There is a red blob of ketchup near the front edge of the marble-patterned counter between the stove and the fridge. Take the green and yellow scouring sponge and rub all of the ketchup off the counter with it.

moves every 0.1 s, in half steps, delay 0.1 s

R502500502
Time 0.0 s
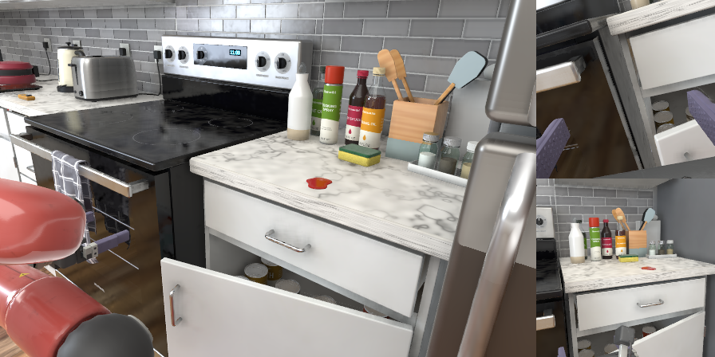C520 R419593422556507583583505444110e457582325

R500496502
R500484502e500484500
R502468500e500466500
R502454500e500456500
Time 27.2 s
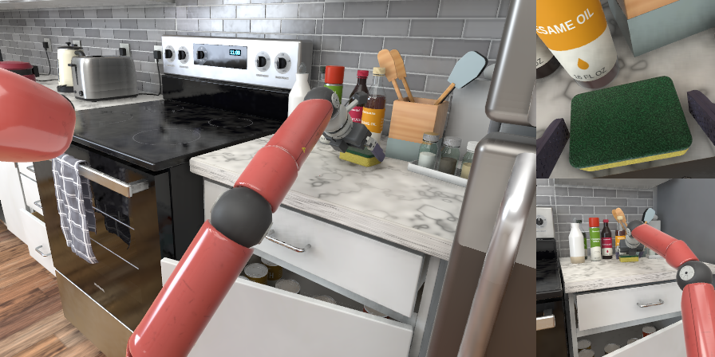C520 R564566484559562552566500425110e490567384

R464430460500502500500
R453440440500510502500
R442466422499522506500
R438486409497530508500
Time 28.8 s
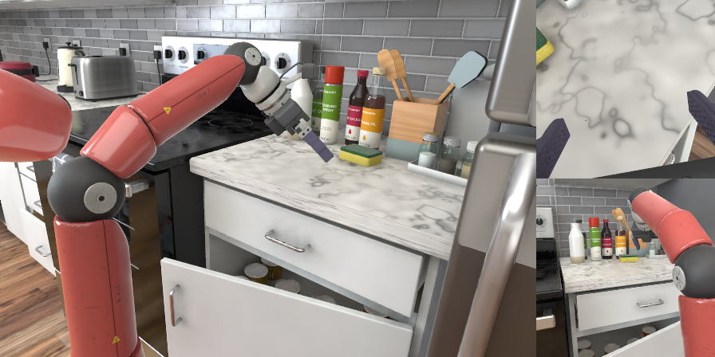C520 R528551433568572512517500401110e437550370

R517500521500492498500
R533502546501484496500
R550504567503476494500
R557504582503470494500
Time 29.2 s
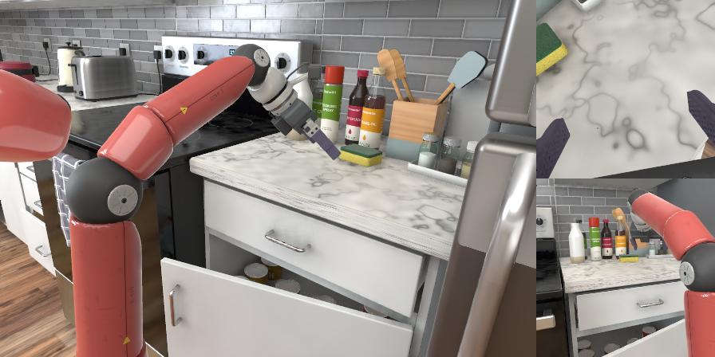C520 R535552442569570520527500404110e449550368

R562504589503468492500e622520508
R564506592505468493500e605528527
R560504593505468493500
R559504587504470490500
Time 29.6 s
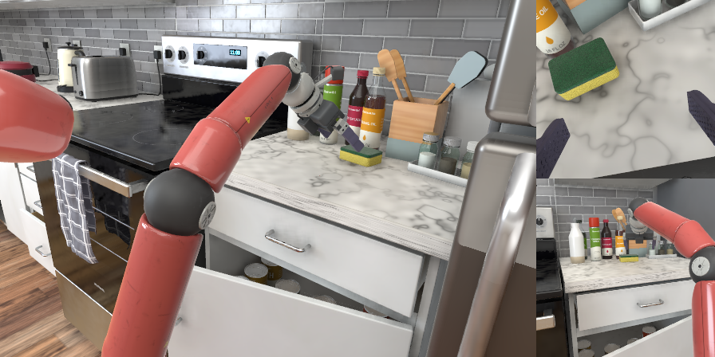C520 R549553462565566538549501413110e474557373

R554502580504472490500
R545500570505476493500
R537500557505482497500
R529500543503488496500
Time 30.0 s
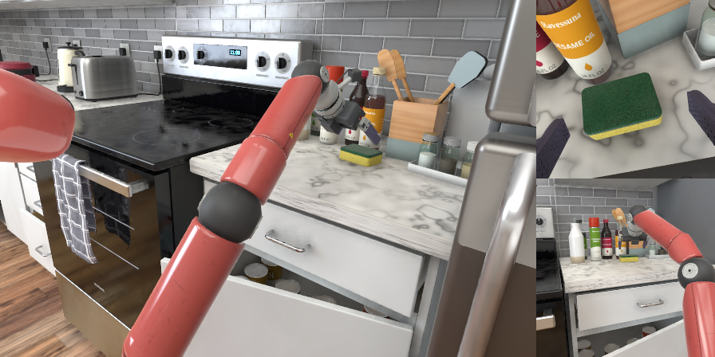C520 R559554478560562550564501423110e488566385

R516500525
hold
hold
hold
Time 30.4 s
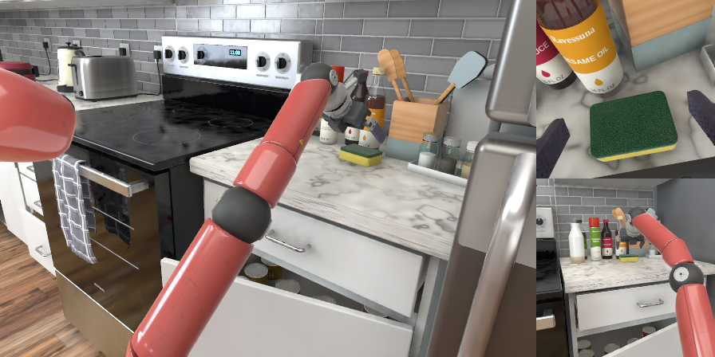C520 R562554481559561552566500425110e490568390

hold
hold
R496498497
R494496497
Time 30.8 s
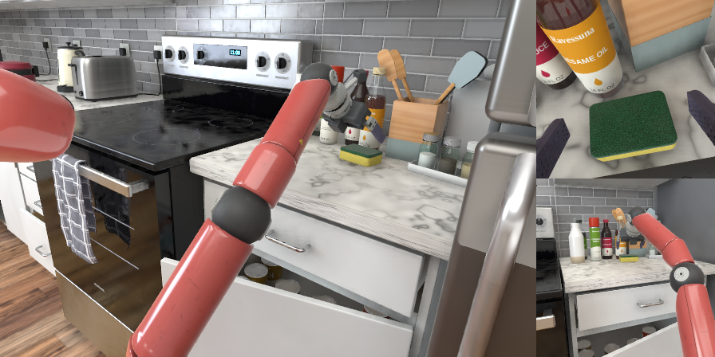C520 R562554481559561552566500425110e489568389

hold
hold
hold
R504520503
